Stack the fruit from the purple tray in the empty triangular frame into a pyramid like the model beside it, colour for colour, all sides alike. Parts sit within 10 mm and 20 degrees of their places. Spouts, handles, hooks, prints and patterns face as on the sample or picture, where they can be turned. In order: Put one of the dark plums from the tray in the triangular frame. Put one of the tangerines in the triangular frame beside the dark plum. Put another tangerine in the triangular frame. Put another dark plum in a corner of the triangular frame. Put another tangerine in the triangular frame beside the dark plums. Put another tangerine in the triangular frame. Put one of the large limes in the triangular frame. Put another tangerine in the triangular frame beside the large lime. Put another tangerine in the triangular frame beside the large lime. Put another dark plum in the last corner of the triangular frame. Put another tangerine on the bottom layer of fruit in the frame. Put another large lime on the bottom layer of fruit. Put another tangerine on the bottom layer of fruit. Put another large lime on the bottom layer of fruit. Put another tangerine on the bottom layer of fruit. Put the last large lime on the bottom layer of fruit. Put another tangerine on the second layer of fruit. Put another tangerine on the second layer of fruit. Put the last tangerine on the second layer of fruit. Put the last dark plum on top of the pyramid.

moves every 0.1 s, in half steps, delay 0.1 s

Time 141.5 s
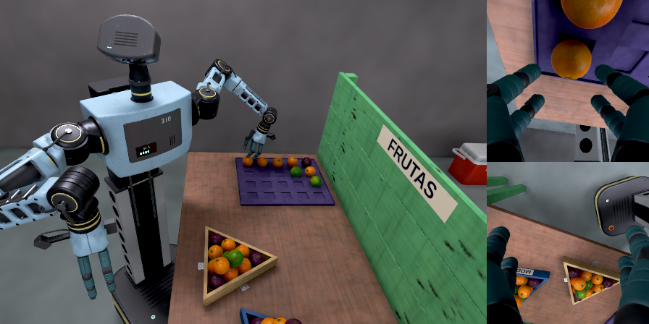C536 R430647352500600500456500590111t519434631i519566631m481566631r481434631e362625363 L524707565466594498525507404052t518534631i519466631m481466631r481534631e480612575

L498500498
L496498498
L496498498
hold
L498500500
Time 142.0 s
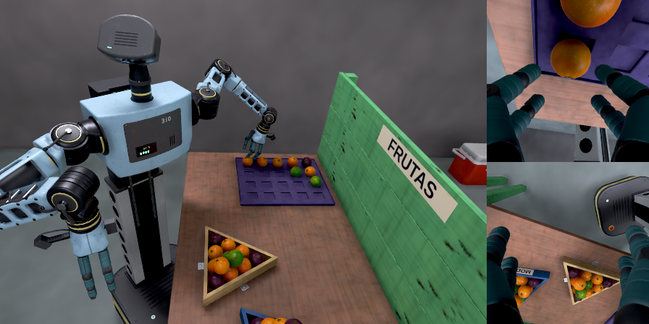C536 R430647352500600500456500590111t519434631i519566631m481566631r481434631e362625363 L524707564466594498525507404052t518534631i519466631m481466631r481534631e480612575

hold
hold
L500516500
L500532500i500501500m500501500r500499500
L500546500t500496499i500506499m500506499r500494499
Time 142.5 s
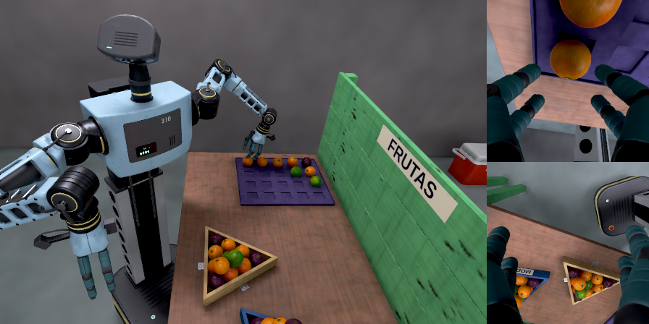C536 R430647352500600500456500590111t519434631i519566631m481566631r481434631e362625363 L524710564466594498525507404052t518534631i519466631m481466631r481534631e482613575

L498548502t500496500i500504500m500503500r500497500
L498542502t500496500i500505500m500505500r500495500e514524499
L498532502t500500501i500500501m500500501r500500501e510520499
L498518500t500501500
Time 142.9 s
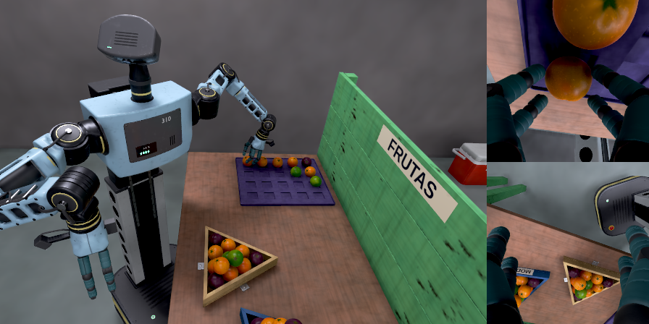C536 R430647352500600500456500590111t519434631i519566631m481566631r481434631e361625363 L524717565465594498525507403045t518531631i519470631m481470631r481530631e485617575

Lt500501500i500499500m500499500
hold
Lt500495500i500505500m500505500r500495500
hold
Lt500495500i500505500m500505500r500494500
